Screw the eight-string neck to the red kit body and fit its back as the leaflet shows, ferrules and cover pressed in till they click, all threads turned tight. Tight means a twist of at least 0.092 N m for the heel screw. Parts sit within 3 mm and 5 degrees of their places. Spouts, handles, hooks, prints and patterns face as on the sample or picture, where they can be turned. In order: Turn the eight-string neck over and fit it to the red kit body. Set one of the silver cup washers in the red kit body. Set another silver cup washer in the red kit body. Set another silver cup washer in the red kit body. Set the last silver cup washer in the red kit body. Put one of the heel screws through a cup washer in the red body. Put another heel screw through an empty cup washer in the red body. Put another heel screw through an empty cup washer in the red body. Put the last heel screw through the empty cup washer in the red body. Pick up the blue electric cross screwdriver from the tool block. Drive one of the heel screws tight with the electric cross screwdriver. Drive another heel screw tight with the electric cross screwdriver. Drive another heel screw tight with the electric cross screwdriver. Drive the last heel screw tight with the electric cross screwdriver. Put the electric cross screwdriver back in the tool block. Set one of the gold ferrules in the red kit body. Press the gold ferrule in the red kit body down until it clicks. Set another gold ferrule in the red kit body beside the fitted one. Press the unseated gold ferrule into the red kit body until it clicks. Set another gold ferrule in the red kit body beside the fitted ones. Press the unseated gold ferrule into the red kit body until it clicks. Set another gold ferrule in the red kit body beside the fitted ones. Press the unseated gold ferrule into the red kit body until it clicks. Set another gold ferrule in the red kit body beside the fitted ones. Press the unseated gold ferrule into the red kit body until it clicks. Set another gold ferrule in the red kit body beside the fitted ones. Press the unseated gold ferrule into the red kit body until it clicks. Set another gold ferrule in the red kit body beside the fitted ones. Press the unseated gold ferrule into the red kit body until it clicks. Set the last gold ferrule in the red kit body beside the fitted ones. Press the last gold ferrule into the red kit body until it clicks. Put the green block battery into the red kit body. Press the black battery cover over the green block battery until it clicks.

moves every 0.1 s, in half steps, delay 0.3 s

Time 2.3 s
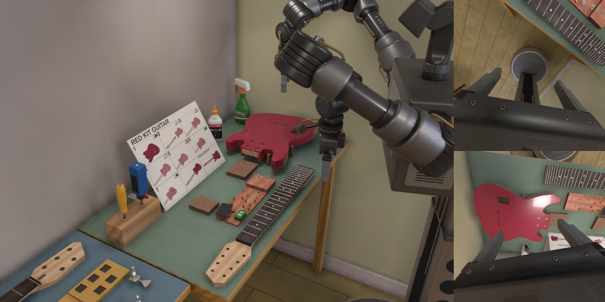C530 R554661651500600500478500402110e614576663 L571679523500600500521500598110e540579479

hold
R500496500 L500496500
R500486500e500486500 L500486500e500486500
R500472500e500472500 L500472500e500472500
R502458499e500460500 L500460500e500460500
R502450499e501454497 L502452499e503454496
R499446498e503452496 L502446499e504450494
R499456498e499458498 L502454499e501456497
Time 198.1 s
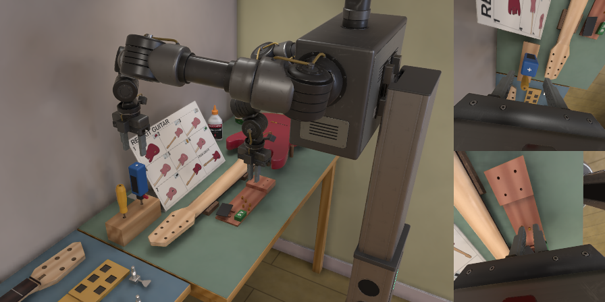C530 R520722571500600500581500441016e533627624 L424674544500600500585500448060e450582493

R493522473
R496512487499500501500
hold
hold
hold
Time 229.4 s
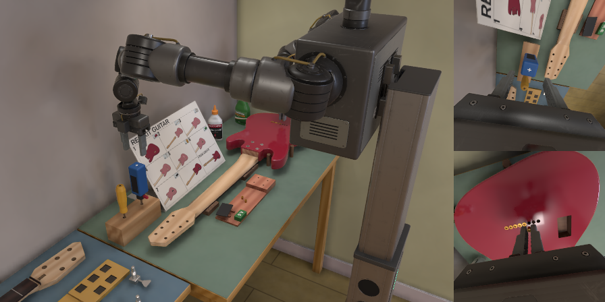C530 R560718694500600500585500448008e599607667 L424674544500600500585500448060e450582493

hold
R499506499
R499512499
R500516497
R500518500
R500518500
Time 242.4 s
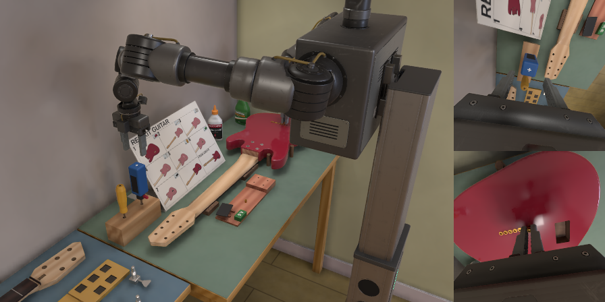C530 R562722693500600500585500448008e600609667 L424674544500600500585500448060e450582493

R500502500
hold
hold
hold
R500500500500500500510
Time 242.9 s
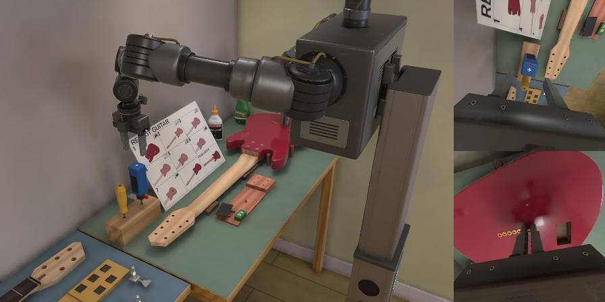C530 R562723693500600500585500448008e599610667 L424674544500600500585500448060e450582493

R500500500500500500505
hold
hold
hold
hold
R500498500
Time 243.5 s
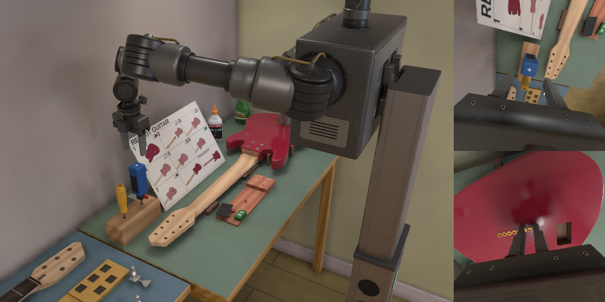C530 R562723693500600500585500448015e599610667 L424674544500600500585500448060e450582493

R500494500
R499494499500500500487
hold
hold
hold
hold
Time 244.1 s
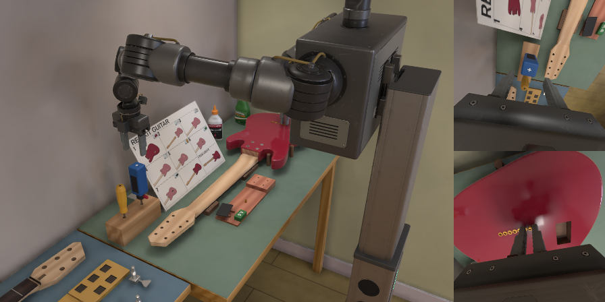C530 R562722693500600500585500448013e599610667 L424674544500600500585500448060e450582493

hold
R501500499
R501504499
R500510500
R500516500
R500520500
R500530500
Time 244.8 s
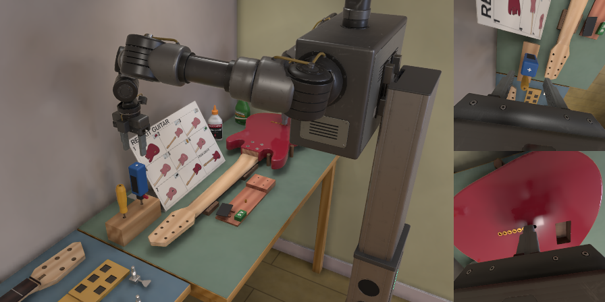C530 R562723693500600500585500448000e599610667 L424674544500600500585500448060e450582493

R500536500
R500540500
R501542501
hold
hold
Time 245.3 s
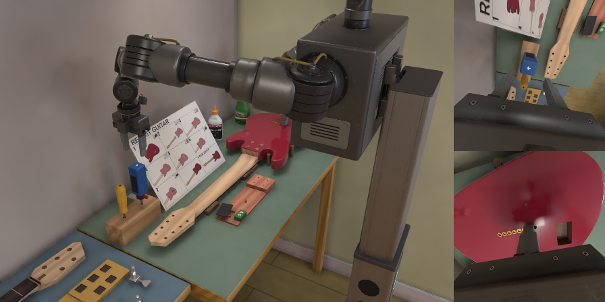C530 R562723693499600502585501448000e598611666 L424673543500600501585501448060e450582493

hold
R501536501
R501530501
R500522500
R500510500
R499496496
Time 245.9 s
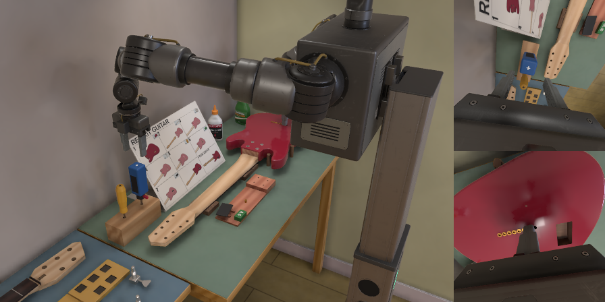C530 R562723693499600502585501448000e598612666 L424673543500600501585501448060e450582493

R494482486
R487470467
R482468448500500500516e506474506
R472478424
R465488408
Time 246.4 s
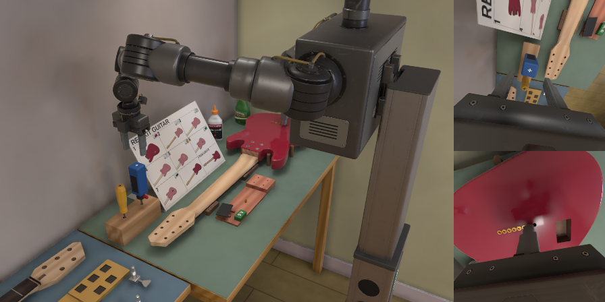C530 R561722691500600500585500448000e600610667 L424674545500600500585500448060e450582493

R458496392
R454500382
R452502375
R450500373e436514490
R451500374e427516486
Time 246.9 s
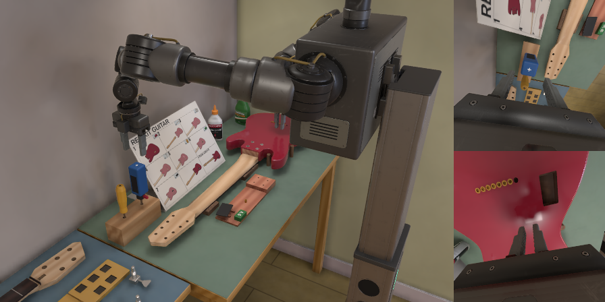C530 R553717668500600501585500448016e600607668 L424674544500600500585500448060e450582493

R451500374e417520478
R452500378e414524473
R452500375e404526463
R452500375e401528454
R451500374e397528444
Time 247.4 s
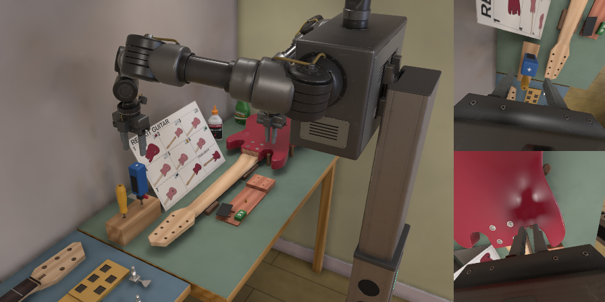C530 R540717636500600501585501448016e583611664 L424674544500600500585500448060e450582493

R452502375e397528436
R452504375e397528425
R455512381e407532418
R455522384e415536409
R458534392e430540409
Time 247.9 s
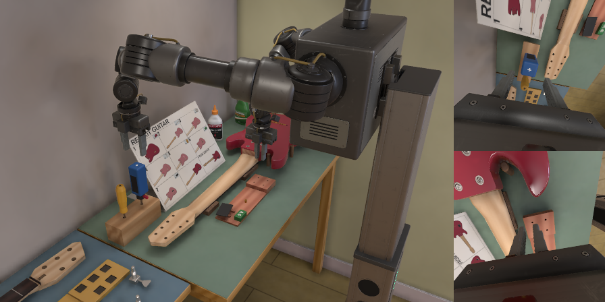C530 R528718603500600500586500448016e557618651 L424674544500600500585500448060e450582493

R462540402
R469544418
R475542438
R485534459
R492524475
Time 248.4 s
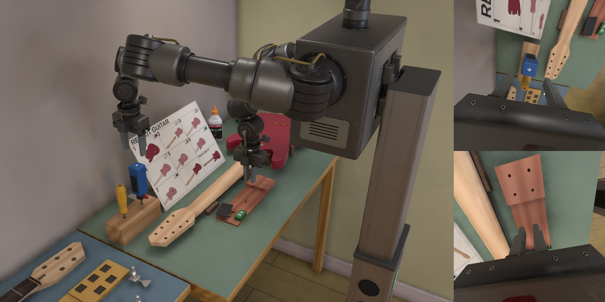C530 R517725575500600501586500448016e536628628 L424674544500600500585500448060e450582493

R496512487
hold
hold
hold
hold
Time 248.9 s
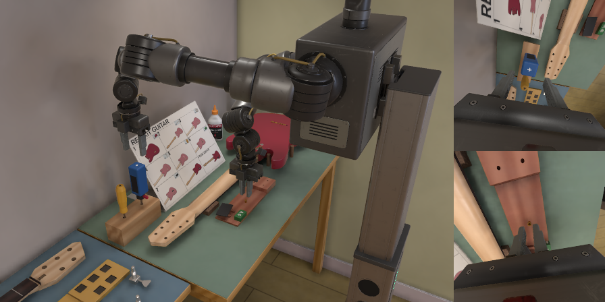C530 R513732567500600500586500448016e533634617 L424674544500600500585500448060e450582493

hold
R500500503
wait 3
R501508499
R501516499
R501526499
R500530500
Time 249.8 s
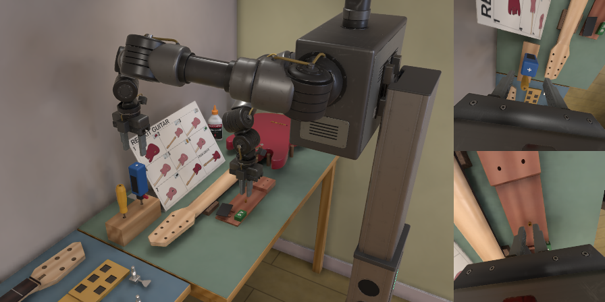C530 R513732567500600500585500448016e533634617 L424674544500600500585500448060e450582493

R500524500
R500514500
R500506500
hold
hold
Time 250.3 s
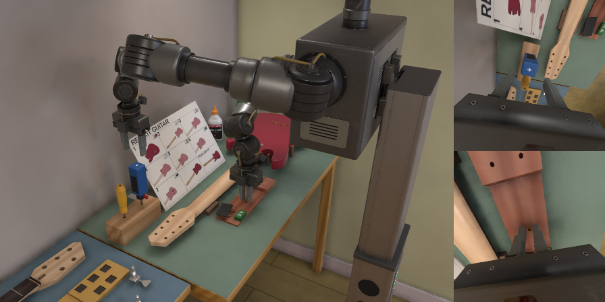C530 R513738567500600500586500448016e534638616 L424674544500600500585500448060e450582493

R500500500500500500484
hold
hold
hold
hold
hold
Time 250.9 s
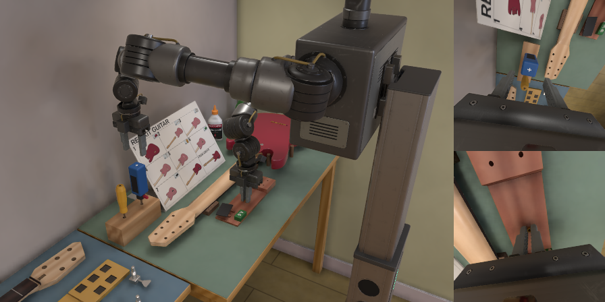C530 R513739567500600500585500448008e534639616 L424674544500600500585500448060e450582493

R501494499
R501484501
R503472506
R504462510e494472520
R510450524e500462537
R517440540e507456550
R527442561e522454568
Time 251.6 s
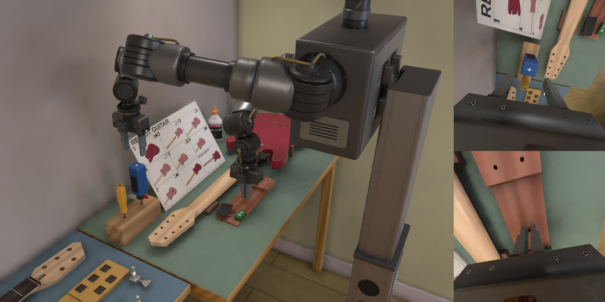C530 R514735568500600500585500448007e534637617 L424674544500600500585500448060e450582493

R532448578e538456578
R539460596e556460588
R545472608e572462592
R552486618e589468592
R552494620e599474585
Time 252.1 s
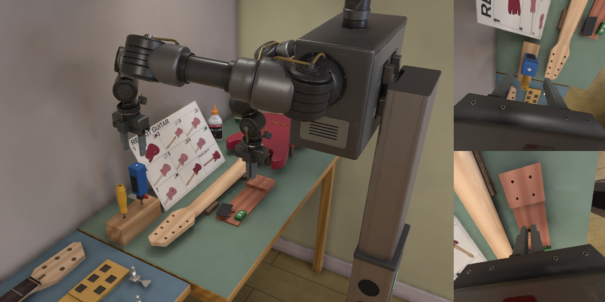C530 R520720582500600500586501448007e538626631 L424674544500600500585500448060e450582493

R552500620e604474577
R549500620e604474565
R549500623e604470557
R550500619e602474546
R550500622500502500500e600472539
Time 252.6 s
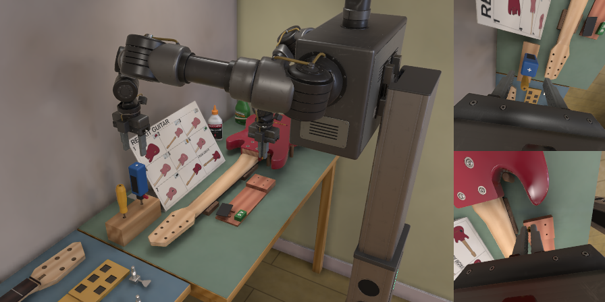C530 R533718613500600500586500448007e561618654 L424674544500600500585500448060e450582493

R550500622e590474529
R550500622e583476522
R549500620e575476516
R550500622
R548500619
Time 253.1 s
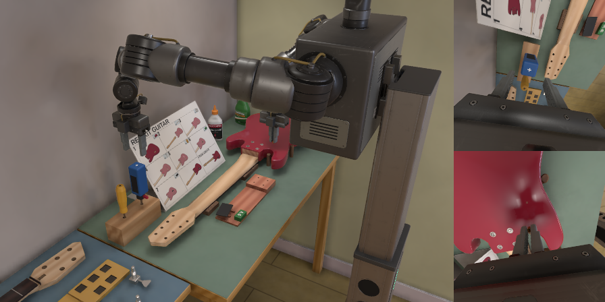C530 R546718645500600500585500447007e587611665 L424674544500600500585500448060e450582493

R548500616
R545498610
R538498592
R531500574
R522500551
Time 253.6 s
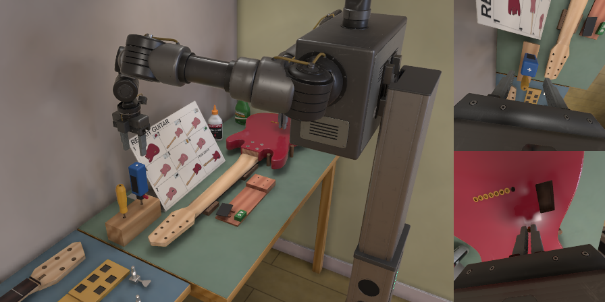C530 R559718676500600499585500447007e602607668 L424674544500600500585500448060e450582493

R514500534
hold
R501500504
Re497492500
hold
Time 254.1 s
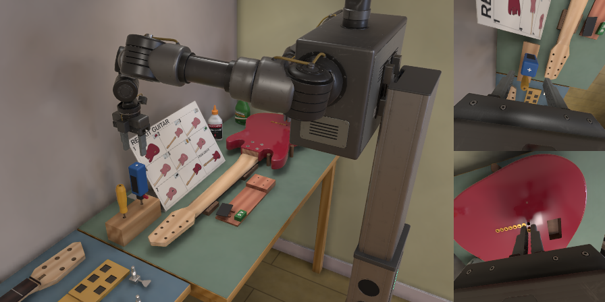C530 R565718691500600500585500447007e605607668 L424674544500600500585500448060e450582493

hold
hold
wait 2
R500504500
R500510500
R500516500
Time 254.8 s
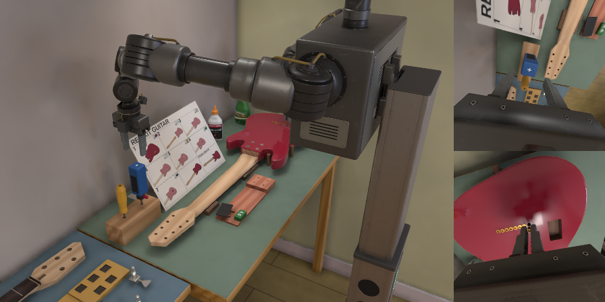C530 R565718691500600500585500447007e604606668 L424674544500600500585500448060e450582493

R499518499
R499516499
R500512500
R500508500
R500506500
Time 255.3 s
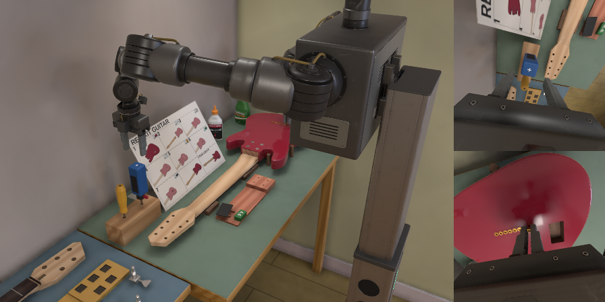C530 R565721691500600500585500447007e603608667 L424674544500600500585500448060e450582493

hold
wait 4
R501498499500500500510
R501498499500500500506
R500500500
hold
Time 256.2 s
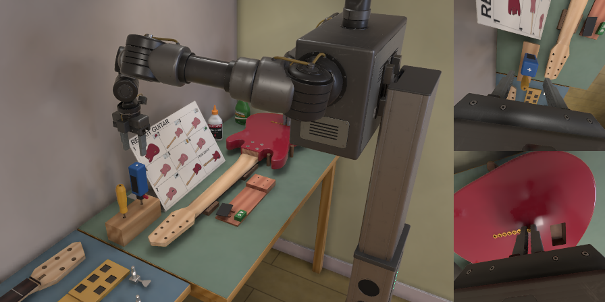C530 R565723691500600500585500447007e602610667 L424674544500600500585500448060e450582493

R500498500
R499494499
R499494499500500500487
hold
hold
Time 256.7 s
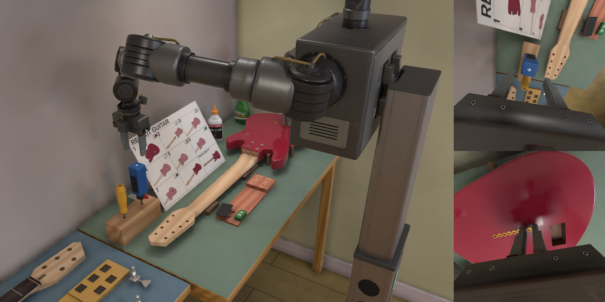C530 R565723691500600500585500447013e602610667 L424674544500600500585500448060e450582493

hold
R500502500
R500504500
R501510499
R501514499
R501518499
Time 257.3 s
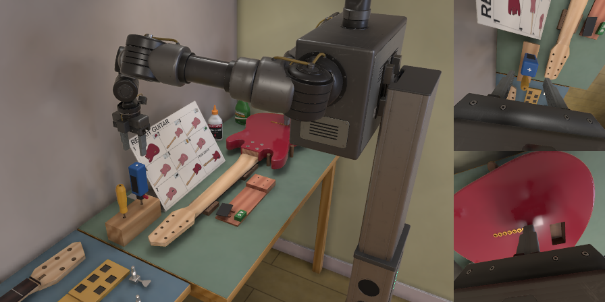C530 R565722691500600500585500447000e602609667 L424674544500600500585500448060e450582493

R501528499
R501534499
R500538500
R501540499
R501540499
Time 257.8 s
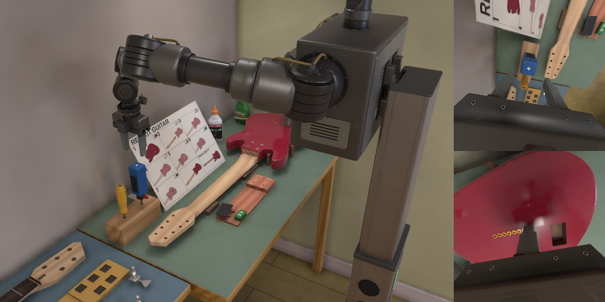C530 R565723691499600501585501447000e601610667 L424673543500600501585501448060e450582493

hold
hold
R501534499
R501530499
R501520499
R501508499497498500500
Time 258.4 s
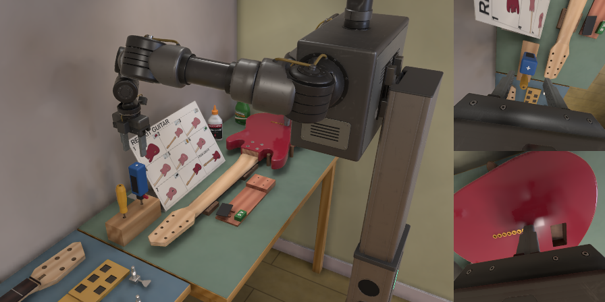C530 R565723691499600502585501447000e601611667 L424673543500600501585501448060e450582493

R499494493497496500500
R494478483499490499500
R486468466500480500500
R482470448500470500535
R472480424500458500500e494480503
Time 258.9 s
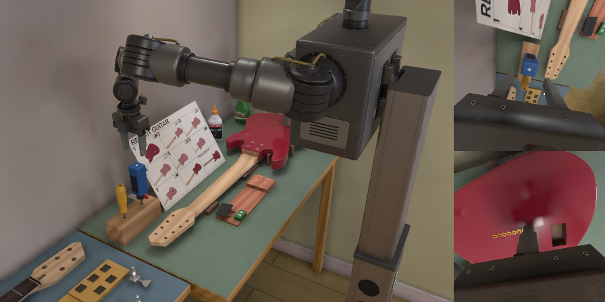C530 R565723691500600500586500448000e602610667 L424674544500600500585500448060e450582493

R465488408500446500500e484484501
R458496395500436500500e472494500
R455500387500430500500e459498498
R455502381499430499500
R455498381500430500500
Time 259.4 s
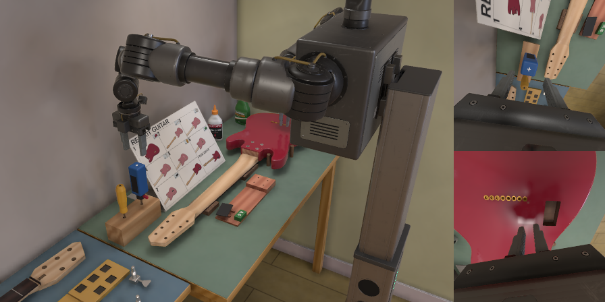C530 R559717676500600500597500477025e602605668 L424673544500600500585500448060e450582493

R455500381500430500500
R454500380500428500500
R454500382499430499500e403510473
R454500382497430500500e397510464
R454500382499430501500e396510457
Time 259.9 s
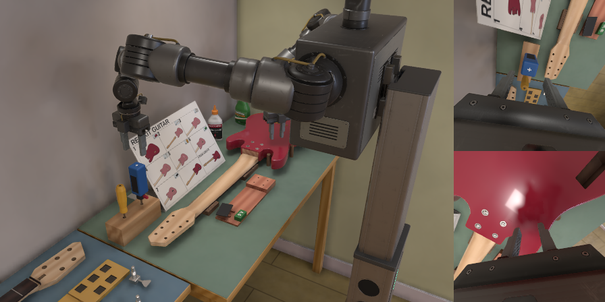C530 R547717645500600501592500540035e588606666 L424674544500600500585500448060e450582493

R457500382500430500500
R455500381500430500500
R455500381500430500500
R454500382500430500500
R455500384500430500500e399506406
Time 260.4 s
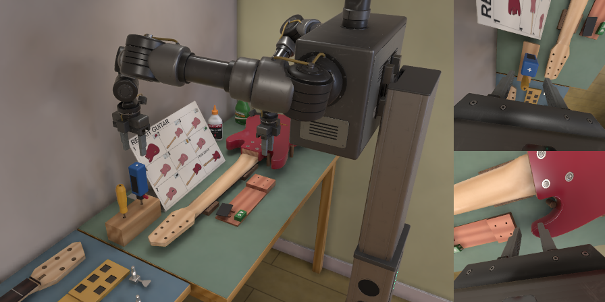C530 R535717615500600500549500587035e561609656 L424674544500600500585500448060e450582493

R457500382500430500500
R455500381500428500500
R457504382500430500500
R458512387500430500500
R459522394500432500500
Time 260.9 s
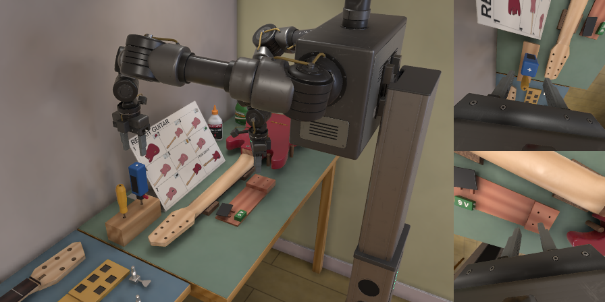C530 R523717584500600500487500599035e534612633 L424674544500600500585500448060e450582493

R462530402499436501500
R468534419499444501500e486544424
R475534438499454501500e503560446
R485530459500470500500e507548465
R492522475500480500500e506530477
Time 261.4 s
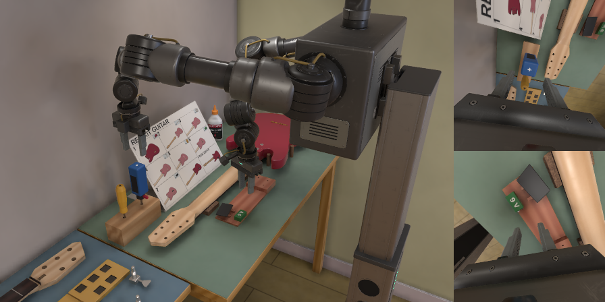C530 R512721555500600500432500573035e519616605 L424674544500600500585500448060e450582493

R494510489
R499504496499496501500
R500500500
hold
hold
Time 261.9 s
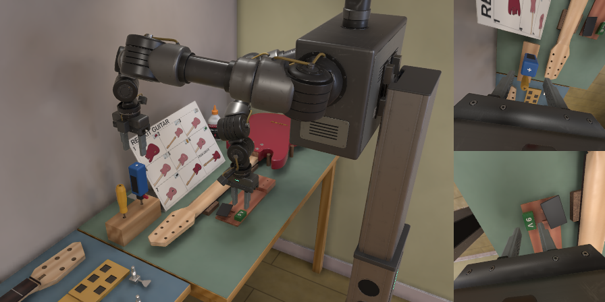C530 R508728545500600500415500553035e520626595 L424674544500600500585500448060e450582493

R501506501
R500514500
R500524500e510526496
R500530500e517538497
R501532501e516536496
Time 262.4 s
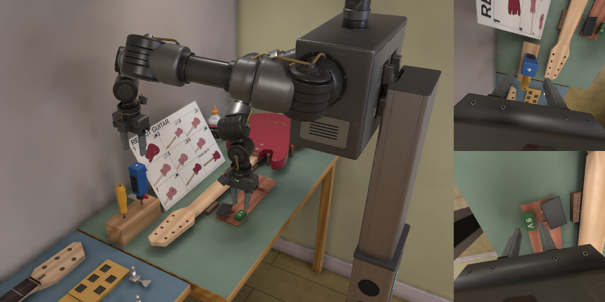C530 R508728545500600499415500552035e520627596 L424674544500600500585500448060e450582493

R501528501e510524493
R499520501501498501500e506514494
R499510499
R499504499500500500500
hold
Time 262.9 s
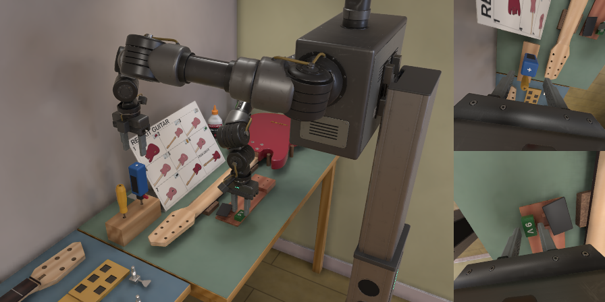C530 R508736545500600500415500552035e523634595 L424674544500600500585500448060e450582493

R501500501
hold
R500500500500500500465
hold
hold
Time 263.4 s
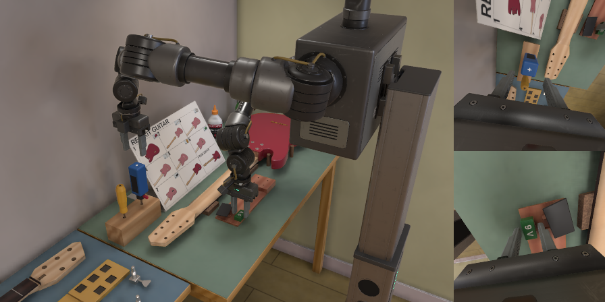C530 R508737545500600500415500552035e523635594 L424674544500600500585500448060e450582493

hold
hold
hold
R501492501
R501484501
R501472504500504500500
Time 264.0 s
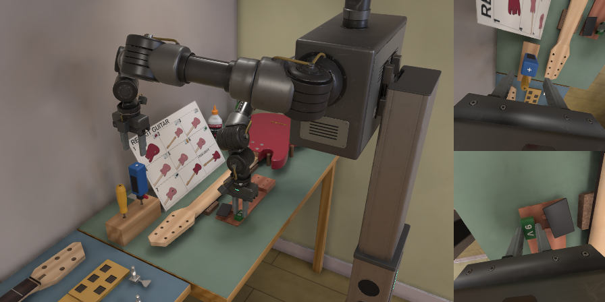C530 R508737545500600500415500552024e523635594 L424674544500600500585500448060e450582493

R506460509500510500500
R513446524500520500500
R518438538500530500500
R528440557500544500500
R536448571500554500500
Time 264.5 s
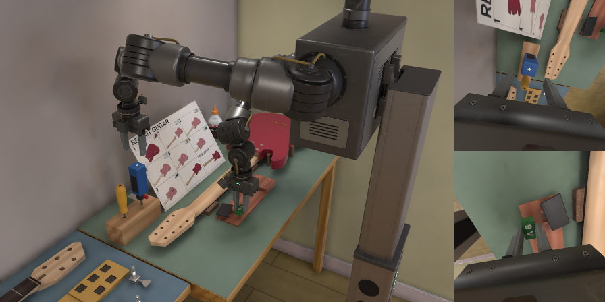C530 R509730546500600500417500556024e523632597 L424674544500600500585500448060e450582493

R542462585499562499500e525462585
R546474595500568497500e534462591
R551484602500572497500e552478598
R555494606500572500500e573494605
R552498606500570500500
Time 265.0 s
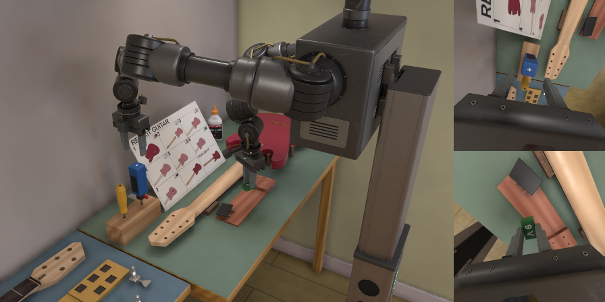C530 R517717564499600500450500587024e527624616 L424674544500600500585500448060e450582493

R555500606500572500500
R553500605500572500500
R553500608500572500500
R553500608501570499500
R553500605500568500500
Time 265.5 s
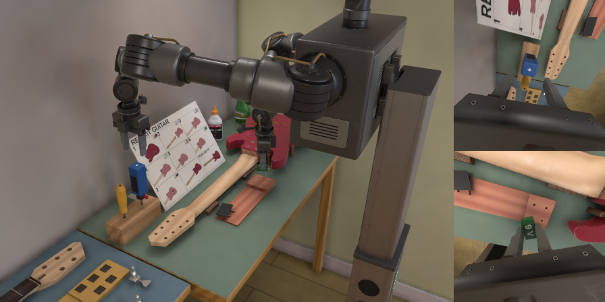C530 R531716591499600500513500599024e545621641 L424674544500600500585500448060e450582493

R552500606500570500500
R553500608500572500500
R552500606500570500500
R552500606500570500500
R551500605500570500500
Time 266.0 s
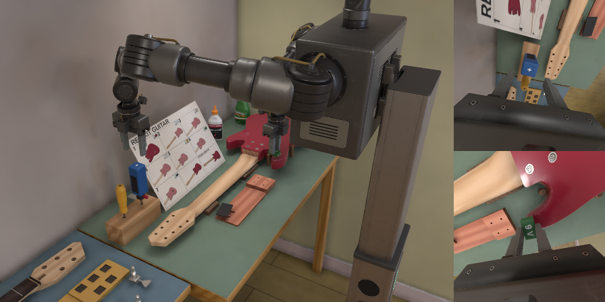C530 R545716619500600500570500571024e575617660 L424674544500600500585500448060e450582493

R552500606500570500500
R552500606500570500500
R553500605500568500500
R551500602501568499500
R548500596501564499500e542480500
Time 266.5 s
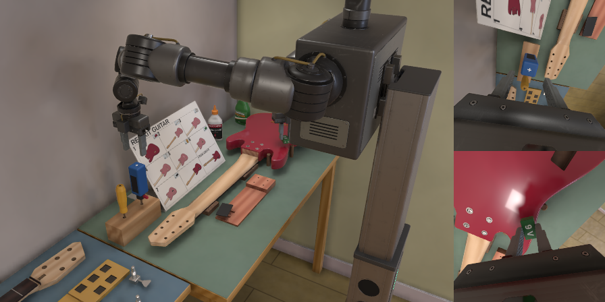C530 R558716647500600500599500515024e603612667 L424674544500600500585500448060e450582493

R541498584500556500500
R531498568501544501500
R522498548503532500500
R515500530500520500500
R507500516500510500500
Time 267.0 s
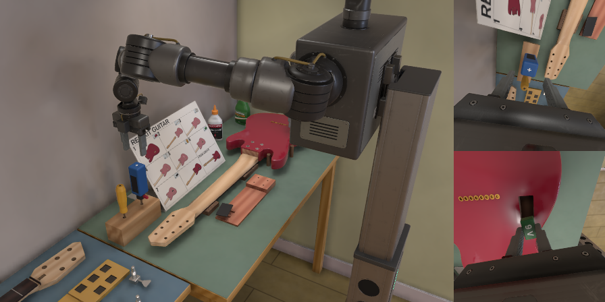C530 R571716672500600500591500459024e617607667 L424674544500600500585500448060e450582493

hold
hold
R500498497
hold
hold
